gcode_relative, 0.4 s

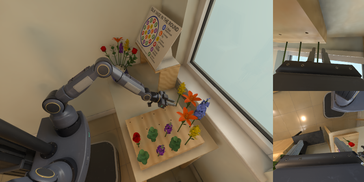R 282 -377 409, 0 0 -100, 0 100 0, 110. L 770 151 39, 85 -18 -50, 21 98 0, 21. Base. Camera 458 -298 806, 8 63 -77, 98 -20 -6

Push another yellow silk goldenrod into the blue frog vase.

T2 G91 G1 X24.2 Y-4.9 Z-7.3 A0.0 B-0.4 C-0.4 S0.0
